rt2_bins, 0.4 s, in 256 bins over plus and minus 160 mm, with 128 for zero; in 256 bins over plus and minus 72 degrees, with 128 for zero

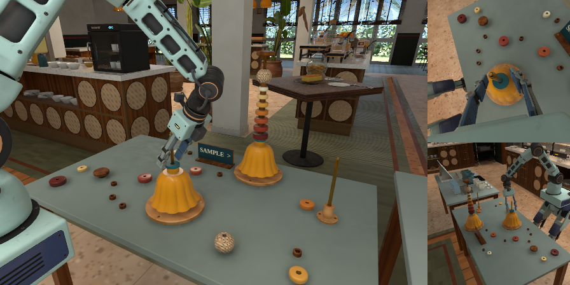R 481 -26 176, 8 53 -84, 99 -16 -1, 61. Base. Camera -106 -493 524, 81 44 -38, 48 -88 0

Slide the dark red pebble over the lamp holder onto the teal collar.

0 121 198 127 120 129 134 136 128 128 128
